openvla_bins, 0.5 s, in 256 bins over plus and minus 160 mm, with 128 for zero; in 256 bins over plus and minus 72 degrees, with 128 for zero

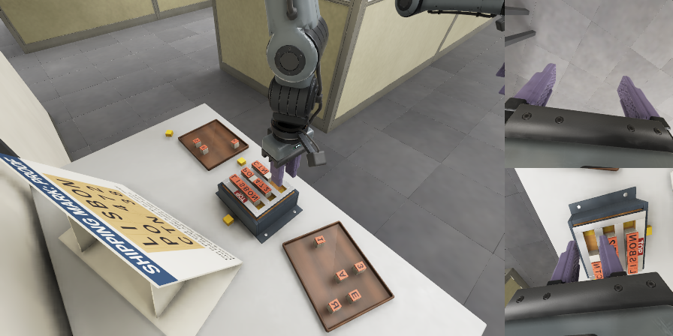R 72 16 565, 2 67 74, -80 46 -39, 32. L 671 -230 653, 2 67 74, 50 -65 57, 94. Camera 561, -2 -67 -74

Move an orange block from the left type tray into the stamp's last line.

198 200 89 128 139 140 91 128 128 128 128 128 128 255
